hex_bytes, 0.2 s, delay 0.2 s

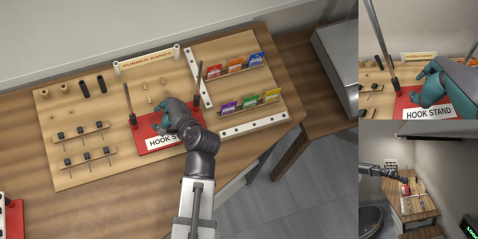R -56 1197 478, -59 80 7, 11 -1 99, 16, tips 15 23 122, 15 72 123, 6 36 87, -8 32 78, -18 32 70. Camera 1324, 1 93 37, 100 -1 0

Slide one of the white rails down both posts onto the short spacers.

6098266DD83E6E5774D58800800800800800800800800800800800800800800800
